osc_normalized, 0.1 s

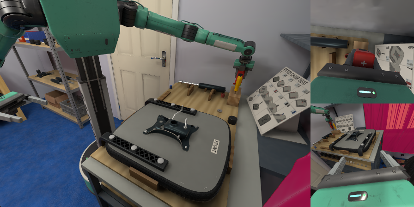R 292 -316 229, 63 73 -26, 76 -65 -1, 110. L 539 853 180, -12 33 -94, 94 33 0, 42. Base. Camera 947 -195 523, -70 51 -51, 59 80 -1

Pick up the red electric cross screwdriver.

[0.000, 0.000, 0.000, 0.000, 0.000, 0.000, -1.00, 0.001, 0.001, 0.062, 0.000, 0.000, 0.000, 0.42, 0.000, 0.000, 0.000]
